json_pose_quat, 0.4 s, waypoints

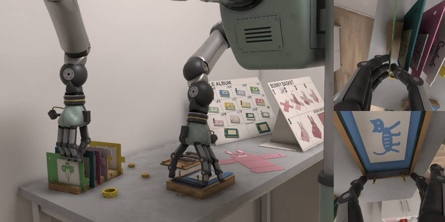R 313 35 50, -3 33 -94, -100 3 4, 102, tips 0 -62 146, 23 93 137, 0 58 148, -23 72 146. L 579 217 112, 0 6 -100, 16 -98 -6, 0, tips 0 10 146, 23 -7 147, 0 -7 147, -23 -7 147. Base. Camera -289 830 376, 64 -76 -14, -77 -64 -4
{"right": {"position": [0.313, 0.035, 0.050], "rotation": [0.107, -0.683, 0.711, 0.131], "gripper": 0.102, "thumb": [0.000, -0.062, 0.146], "index": [0.023, 0.093, 0.137], "middle": [0.000, 0.058, 0.148], "ring": [-0.023, 0.072, 0.146]}, "left": {"position": [0.579, 0.217, 0.112], "rotation": [0.029, -0.996, -0.082, 0.000], "gripper": 0.000, "thumb": [0.000, 0.010, 0.146], "index": [0.023, -0.007, 0.147], "middle": [0.000, -0.007, 0.147], "ring": [-0.023, -0.007, 0.147]}, "base": [0.000, 0.000, 0.000]}

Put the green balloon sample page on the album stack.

{"right": {"position": [0.314, 0.036, 0.083], "rotation": [0.106, -0.683, 0.711, 0.131], "gripper": 0.126, "thumb": [0.000, -0.075, 0.146], "index": [0.023, 0.078, 0.145], "middle": [0.000, 0.073, 0.147], "ring": [-0.023, 0.074, 0.146]}, "left": {"position": [0.580, 0.216, 0.162], "rotation": [0.030, -0.996, -0.082, -0.001], "gripper": 0.001, "thumb": [0.000, -0.007, 0.136], "index": [0.023, 0.001, 0.143], "middle": [0.000, 0.001, 0.143], "ring": [-0.023, 0.001, 0.143]}}
